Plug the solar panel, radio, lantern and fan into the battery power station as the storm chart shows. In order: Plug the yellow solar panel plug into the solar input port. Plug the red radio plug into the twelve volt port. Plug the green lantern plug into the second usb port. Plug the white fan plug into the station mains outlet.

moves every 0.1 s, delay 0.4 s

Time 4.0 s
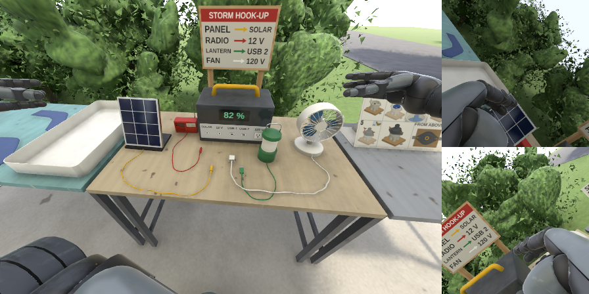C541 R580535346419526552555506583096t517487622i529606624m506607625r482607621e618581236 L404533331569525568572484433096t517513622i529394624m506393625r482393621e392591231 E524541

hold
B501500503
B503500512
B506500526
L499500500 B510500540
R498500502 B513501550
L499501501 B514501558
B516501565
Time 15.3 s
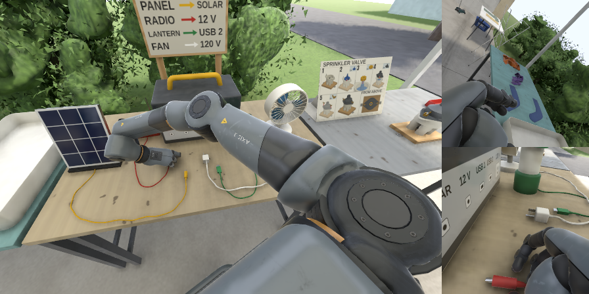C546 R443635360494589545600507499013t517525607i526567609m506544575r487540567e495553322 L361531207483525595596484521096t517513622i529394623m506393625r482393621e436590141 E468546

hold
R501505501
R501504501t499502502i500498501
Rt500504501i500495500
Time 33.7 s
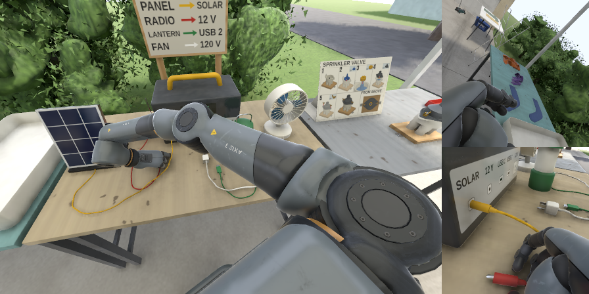C546 R432635358488589544599507513013t518526607i526567609m506544575r487541567e488556316 L361531207483525595596484521096t517513622i529394623m506393625r482393621e436590142 E468546

R501504501i500496501
Ri500496501
Rt499503501i500495500
Rt499503501i500495500
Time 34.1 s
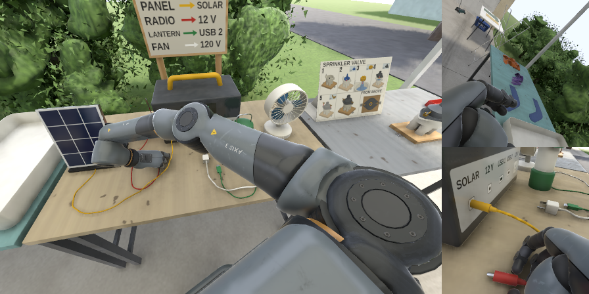C546 R432635358487589544599508513009t518528607i525562609m506544575r487540566e489556317 L361531207483525595596484521096t517513622i529394623m506393625r482393621e436590142 E468546

Ri500495500
Rt499499501i500499500
Rt500506498i500493496m500500498r500501499
Rt501513495i499487492m500500497r500500497
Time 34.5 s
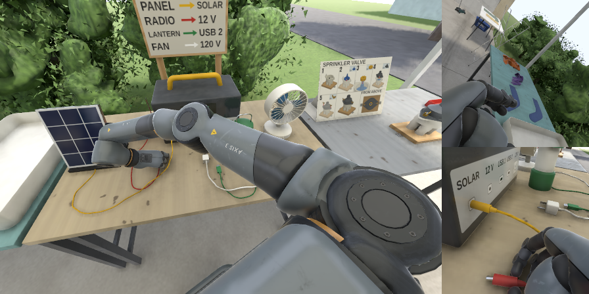C546 R432635358487589544599508513004t518530607i525558609m506544575r487540566e488556317 L361531207483525595596484521096t517513622i529394623m506393625r482393621e436590142 E468546

R501502500t502518493i499484489
R501491500m500500497r500500497
R501478500i499485490m500500497r500500497
R501467501499504504500t503515493i499486491m500500497r500500497
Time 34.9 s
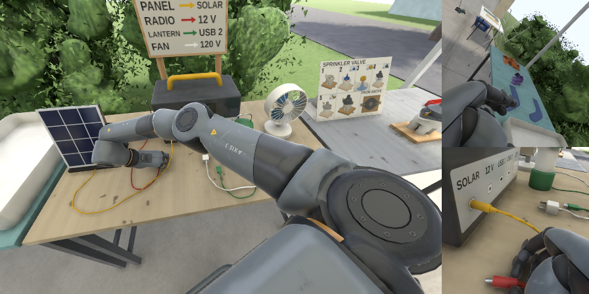C546 R432635358487589544599508513002t518531606i525555608m506544574r487540565e488556316 L361531207483525595596484521096t517513622i529394623m506393625r482393621e436590142 E468546

R504465501498508508500t502510495i499490494m500500497r500500497
R514471506498509510500t502508497i499492496m500500497r500500497
R525479513498509510500t503508497m500500497
R536489519498509509500t503510496i499491495m500500497r500501498
